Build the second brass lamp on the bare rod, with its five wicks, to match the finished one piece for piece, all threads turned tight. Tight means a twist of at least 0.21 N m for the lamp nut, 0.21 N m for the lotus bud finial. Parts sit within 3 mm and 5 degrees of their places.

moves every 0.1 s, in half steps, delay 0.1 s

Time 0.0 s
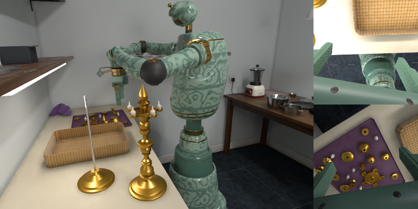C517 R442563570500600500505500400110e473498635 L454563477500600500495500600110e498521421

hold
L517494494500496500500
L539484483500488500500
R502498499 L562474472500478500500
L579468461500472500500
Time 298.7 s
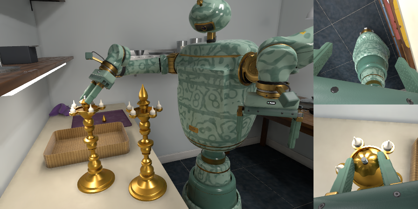C517 R433545417445571456437499578040e448526509 L570562363500600501407500536110e636480366

hold
hold
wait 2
R500500500
R507490506
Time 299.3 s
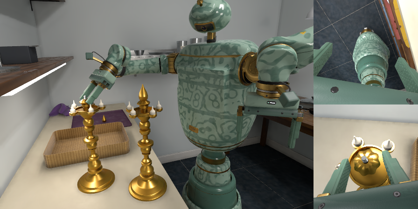C517 R434546417445571456437499578056e448526509 L570562363500600501407500536110e637480366

R522470519
R537456535
R544454549500502500500
R531472572500508500489
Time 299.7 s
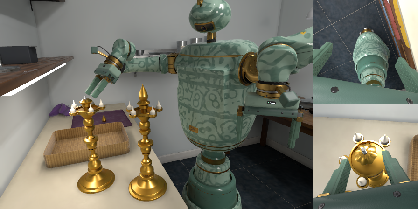C517 R440538424444571456438499578056e447520513 L570562363500600501407500536110e637480366

R508500595502514499500
R485526606502518499500
R470542606499520498500
R461550600501522497500
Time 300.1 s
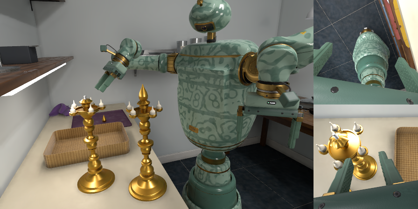C517 R439542444440570462447500585045e449520531 L570562363500600501407500536110e637480366

R458552597502522499500
R456554598502522499500
R458554597500522500500
R460552598500520500500
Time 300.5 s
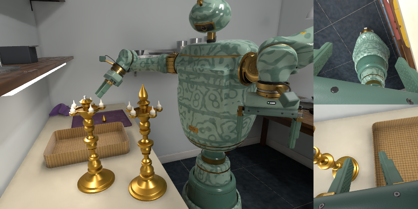C517 R430553465435571473461500592045e455526551 L570562363500600501407500536110e637480366

R462550598500520500500
R463550600502520499500
R466550601502520499500
R468548602501518502500
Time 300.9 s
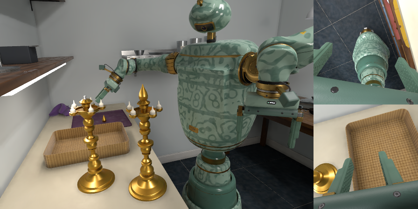C517 R422564486432571483475500597045e466526568 L570562363500600501407500536110e637480366

R471548603501518502500
R473546602500518500500
R473546602500518500500
R473546604500520500500
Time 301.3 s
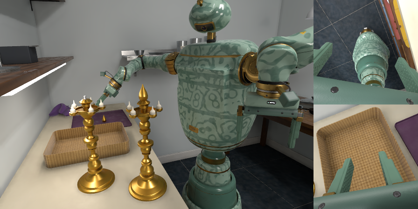C517 R415574508430571492488500599045e478522579 L570562363500600501407500536110e637480366

R473546604500520500500
R473546604500518500500
R475546604500518500500
R476546605502520499500e525490516
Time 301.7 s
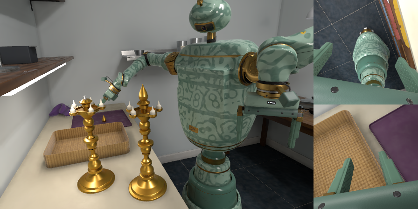C517 R410585530429571501502500600045e486517584 L570562363500600501407500536110e637480366

R476546605502520499500e519496512
R477544603500520500500e514498508
R478546605500520500500
R478546605500520500500
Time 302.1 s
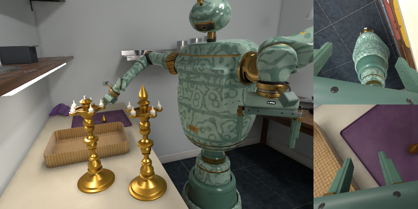C517 R404596555431571513518499598045e489517586 L570562363500600501407500536110e636480366

R477548603500520500500
R478552600500520500500
R479556598500520500500
R483556584500518500500
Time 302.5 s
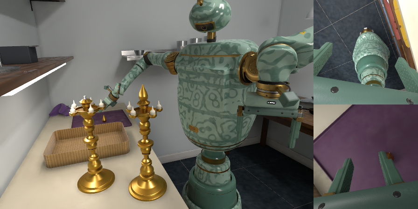C517 R400606574433571521530500595045e486519585 L570562363500600501407500536110e636480366

R488554558500512500500
R495540532500506500500
R498518511
R501504502
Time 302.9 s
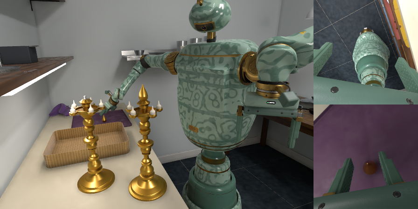C517 R398614583434571525536500593045e482522582 L570562363500600501407500536110e636480366

hold
hold
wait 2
R499500496
hold
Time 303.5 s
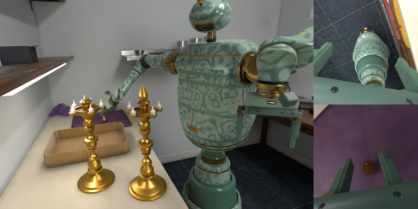C517 R398614583434571525536500593045e482523582 L570562363500600500407500536110e636480366

hold
hold
R501518502
R500538504500502500500
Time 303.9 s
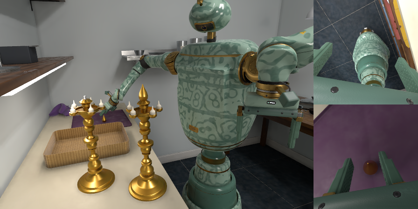C517 R398616582434571525536500593045e481523582 L570562363500600500407500536110e636480366

R499548503
R500546500
R502536499
R503526501
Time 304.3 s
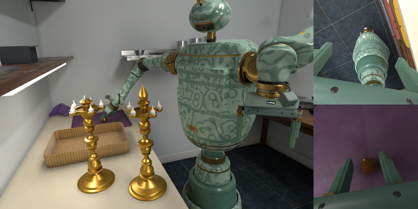C517 R398624583434571526536500593045e477529578 L570562363500600501407500536110e636480366

hold
hold
R502500499
R502500499500500500460
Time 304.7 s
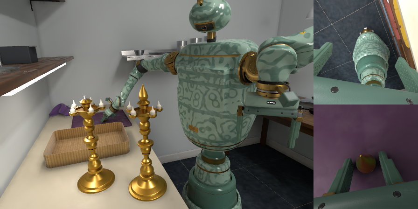C517 R398627583434571526536500593045e476530577 L570562363500600500407500536110e636480366

R500500500500500500460
R500498500500500500467
hold
hold
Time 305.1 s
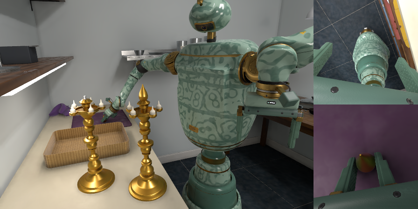C517 R398627583434571526536500593031e476530577 L570562363500600500407500536110e636480366

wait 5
R501498502
hold
hold
hold
R501470497
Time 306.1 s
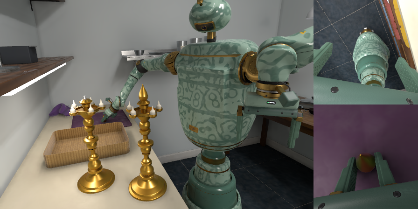C517 R398627583434571526536500593031e476530577 L570562363500600500407500536110e636480366

R503442490500498500500
R504422466500494500500
R507416440501490502500
R509422417501486502500
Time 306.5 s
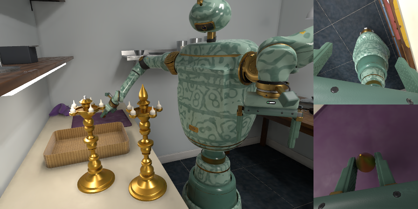C517 R399613576433571523533500594031e483522582 L570562363500600500407500536110e636480366

R511434404500484500500e520484514
R512446395500482500500e511496507
R510452391500482500500e500502500
R512456391500480500500
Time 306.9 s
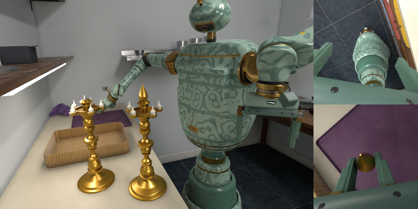C517 R401601555431571516521499598031e485520584 L570562363500600500407500536110e636480366

R514456390500480500500
R516454391498480501500
R516452391498480501500
R515452394500480500500
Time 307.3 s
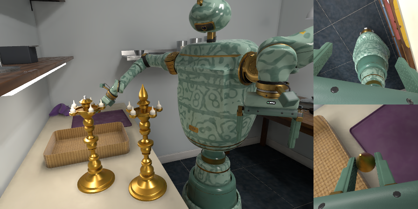C517 R404591532430571505507499600031e482521582 L570562363500600500407500536110e636480366

R515450394500480500500
R518446395500480500500
R519444397498480501500
R520442400498478501500
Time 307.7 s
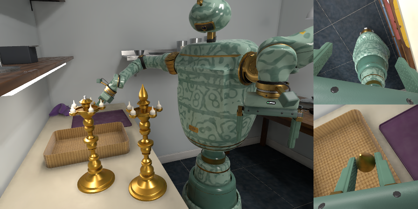C517 R408580510430571495492499600031e475524577 L570562363500600500407500536110e636480366

R520440400500478500500
R520440400501478502500
R521440402500478500500e456504451
R523438403498480501500e455494449
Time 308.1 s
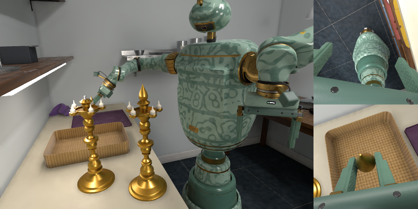C517 R412568489432571484476499597031e466526568 L570562363500600500407500536110e636480366

R523438403498480501500e455494442
R525440403500480500500
R527440402500480500500
R529442401500482500500
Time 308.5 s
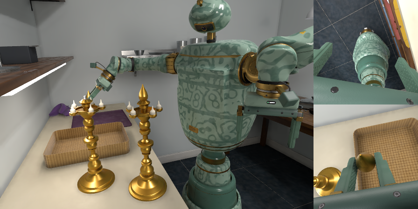C517 R417555468435571474462499593031e457524554 L570562363500600500407500536110e636480366

R529444401500482500500
R531444401498482501500
R531446401498484501500
R533448402498484501500
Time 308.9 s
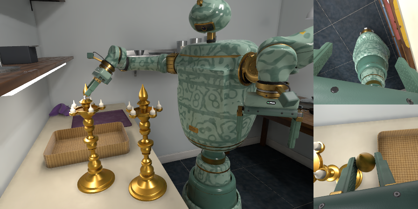C517 R424544447439571466451500587031e450520536 L570562363500600500407500536110e636480366

R535450401499484503500
R534452399499484503500
R535458401500484500500
R529478418500486500500
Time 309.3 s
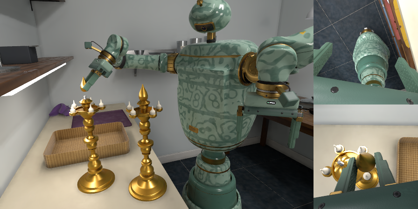C517 R432533423443571459440499580031e448515516 L570562363500600500407500536110e636480366

R522496440498490501500
R510504470
R503502492
hold
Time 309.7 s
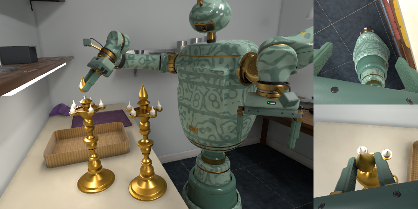C517 R433534417445571456438499578031e448515509 L570562363500600501407500536110e636480366

hold
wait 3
R499498503
hold
hold
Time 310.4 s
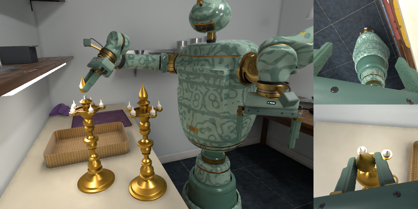C517 R433534417445571456438499578031e448515509 L570562363500600501407500536110e637480366

hold
R503508501
R503516501
R500518500
R500514500
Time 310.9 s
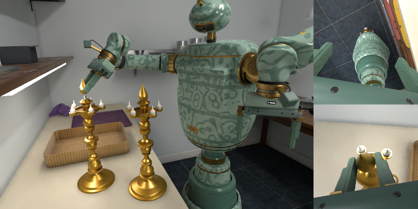C517 R433536417445571456438499578031e448516509 L570562363500600501407500536110e637480366

R501512502
R503508501
R503504501
hold
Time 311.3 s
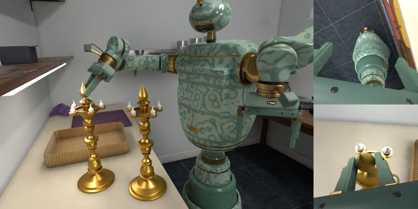C517 R433539417444571456438499578031e448518509 L570562363500600501407500536110e637480366

hold
hold
R501502502
R501504502
hold
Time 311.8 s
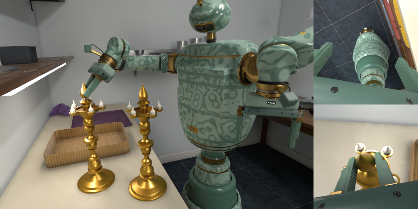C517 R433539417444571456438499578031e448518509 L570562363500600501407500536110e637480366

R501502502
hold
hold
R501498502
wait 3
R501500502500500500513
hold
hold
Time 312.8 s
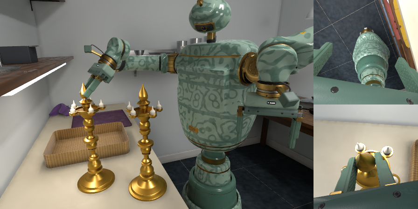C517 R433539417444571456438499578044e448518510 L570562363500600501407500536110e636480366

hold
R500498500501502497500
R500498500505510492500
R500498500510518488500
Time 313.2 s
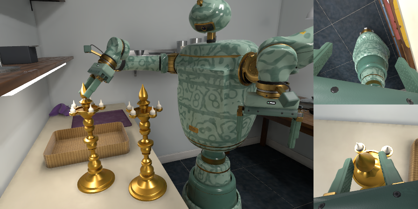C517 R433539417445574461441500581044e448517508 L570562363500600500407500536110e636480366

R500498500513524482500
R501498502513528478500
R501498502513528478500
R501500502510528477500
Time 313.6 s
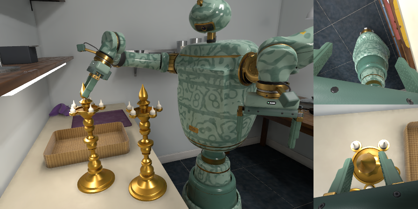C517 R433539417452585478458500591044e450510500 L570562363500600500407500536110e636480366

R501500504510528477500
R501500504510528475500
R503500503508528476500
R503502501506530476500
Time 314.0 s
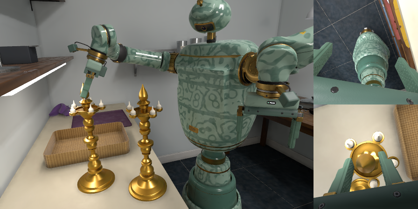C517 R433540418463593491476500597044e453504493 L570562363500600500407500536110e636480366

R503502501503530475500
R503500501503528475500
R503502503503528473500
R503502503501528474500
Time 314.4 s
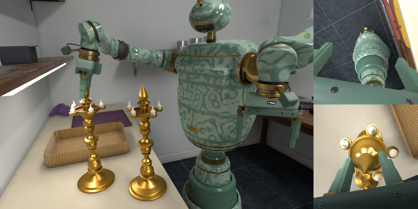C517 R434540418480598500497500600044e456502488 L570562363500600500407500536110e636480366

R503500501499528475500
R503500501498526477500
R503502501497522482500
R503500501497514486500
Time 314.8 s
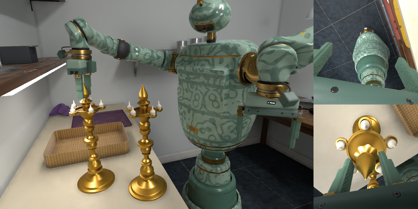C517 R434541418497600501516500599044e457501485 L570562363500600500407500536110e637480366

hold
R500498500499502498500
hold
hold
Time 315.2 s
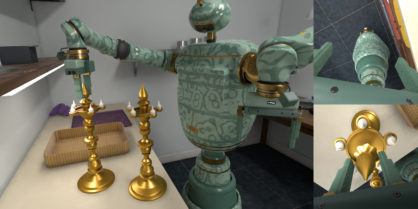C517 R434540418500600500519500598044e457501485 L570562363500600501407500536110e637480366

hold
R501500502500472500500
R503500501500446500500
R503502501500446500500
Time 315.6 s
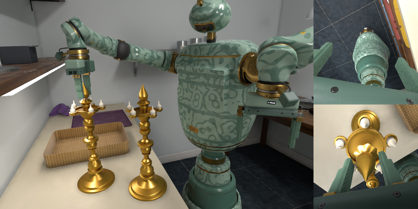C517 R435541418501600500500500600044e457503485 L570562363500600501407500536110e637480366

R501502502501458502500
R501500502501476502500
R500500500500490500500
hold
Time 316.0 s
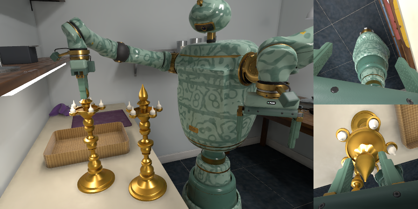C517 R435541418500600500480500598044e457505484 L570562363500600501407500536110e637480366

R500500500500500500460
R501498502500502500460
R501498502500502500460
R501498502500500500490
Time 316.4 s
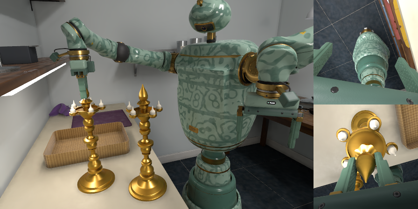C517 R435541418500600500480500598031e457505484 L570562363500600501407500536110e637480366

R501498502500508500490
R503498501500546500490
R503498501500588500500
R503498501500608500500
